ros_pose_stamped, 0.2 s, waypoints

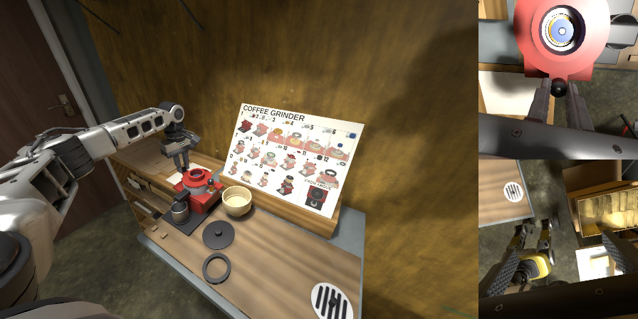R 301 -278 541, 0 0 -100, 0 -100 0, 110. L 477 499 165, 0 0 -100, -98 20 0, 20. Base. Camera 117 45 549, 72 43 -54, 51 -86 0
right_pose: {position: {x: 0.3013, y: -0.2780, z: 0.5412}, orientation: {x: 1.000, y: 0.000, z: 0.000, w: 0.000}}
right_gripper: {position: 0.1100}
left_pose: {position: {x: 0.4770, y: 0.4993, z: 0.1655}, orientation: {x: 0.634, y: -0.773, z: 0.002, w: 0.001}}
left_gripper: {position: 0.0200}
base: {forward: 0.0000, left: 0.0000, turn_left: 0.000}

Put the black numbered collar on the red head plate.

left_pose: {position: {x: 0.4769, y: 0.4993, z: 0.1655}, orientation: {x: 0.626, y: -0.780, z: 0.002, w: 0.001}}
left_gripper: {position: 0.0103}
